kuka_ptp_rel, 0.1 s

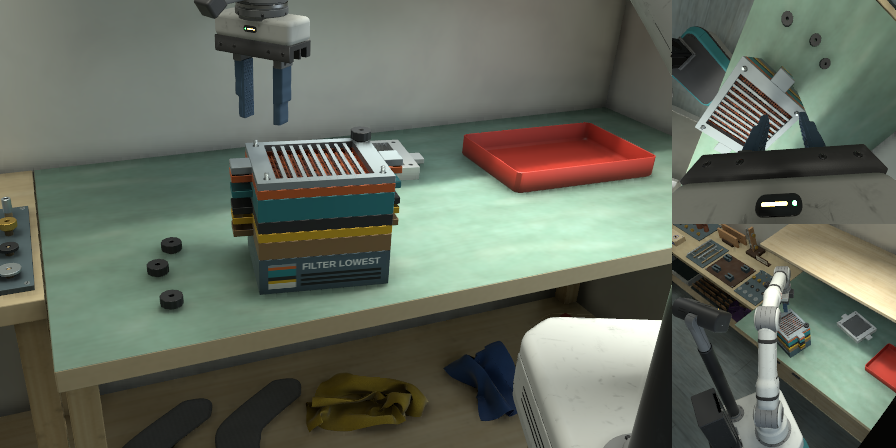R joints -60 32 78 0 70 90, 361 522 1012, 0 0 -100, 50 87 0, 42. Torso joints 435. Camera -539 426 1302, 90 0 -45, 1 -100 3

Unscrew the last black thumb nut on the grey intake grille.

PTP_REL {A1 1.63, A2 -1.57, A3 2.47, A4 0.05, A5 -0.96, A6 2.41}
